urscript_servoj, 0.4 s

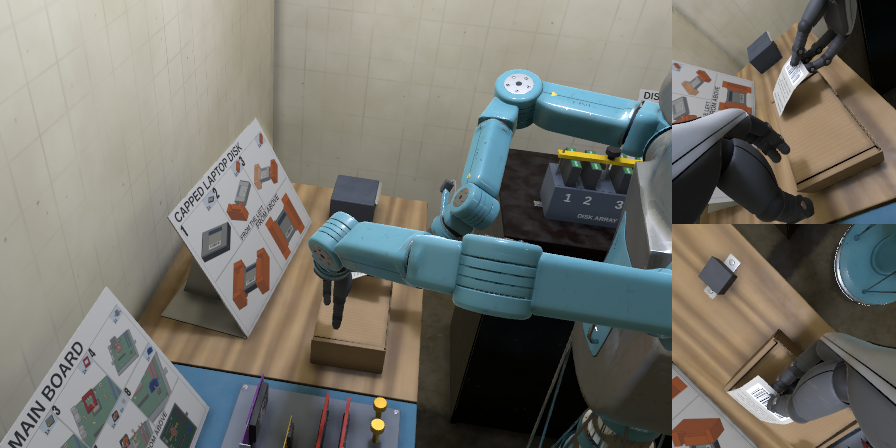R joints 97 17 -114 106 49 -66 -86, 533 -39 141, 92 15 -35, -35 -6 -94, 0, tips 15 40 124, 21 52 126, 4 53 125. L joints 109 23 -129 67 -42 44 133, 583 143 152, -7 16 -98, -37 91 17, 56, tips 15 -11 125, 21 -82 125, 4 -82 126. Torso joints 325. Base. Camera 390 929 939, 20 -78 -59, -95 -30 7
servoj([1.7001, 0.2975, -1.9812, 1.8433, 0.8586, -1.1496, -1.4946]) # right
rq_move(255) # right
set_thumb([0.015, 0.040, 0.124]) # right
set_index([0.021, 0.052, 0.126]) # right
set_middle([0.004, 0.053, 0.125]) # right
servoj([1.9040, 0.3937, -2.2541, 1.1653, -0.7314, 0.7697, 2.3224]) # left
rq_move(105) # left
set_thumb([0.015, -0.011, 0.125]) # left
set_index([0.021, -0.082, 0.125]) # left
set_middle([0.004, -0.082, 0.126]) # left
set_torso([0.325])
set_base([0.000, 0.000, 0.0000])

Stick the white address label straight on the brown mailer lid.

servoj([1.6814, 0.1182, -1.9208, 1.6839, 0.9858, -1.1902, -1.5354]) # right
set_thumb([0.015, 0.042, 0.125]) # right
set_index([0.021, 0.050, 0.125]) # right
set_middle([0.004, 0.052, 0.125]) # right
set_base([0.000, 0.000, 0.0001])
